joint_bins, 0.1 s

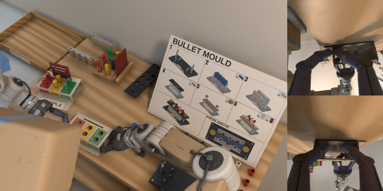R joints 95 3 -115 86 -17 10 -3, 372 135 17, -5 74 -67, -100 -7 0, 18, tips 0 -17 146, 0 17 147. L joints 102 81 -122 116 -33 29 -48, 322 272 17, 11 -77 -63, 99 8 9, 3, tips 0 7 143, 0 -13 144. Torso joints 467. Base. Camera -45 -341 1009, 51 37 -77, 56 -83 -3

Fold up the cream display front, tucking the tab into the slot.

129 131 128 132 128 128 128 71 128 128 128 128 128 128 129 130 128 127 126 130 127 5 128 128 128 128 128 128 128 128 128 128
